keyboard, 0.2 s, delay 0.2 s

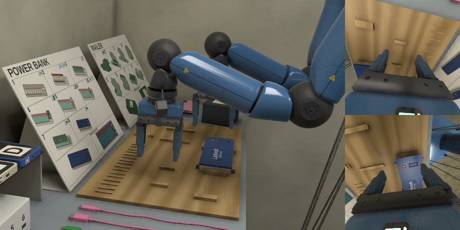R 144 350 1168, 3 100 -4, 98 -4 -17, 94. L -8 352 904, 0 100 0, -99 0 16, 72. Base. Camera 435, 2 28 96, 100 -7 0

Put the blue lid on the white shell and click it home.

R> a5 r1 w29
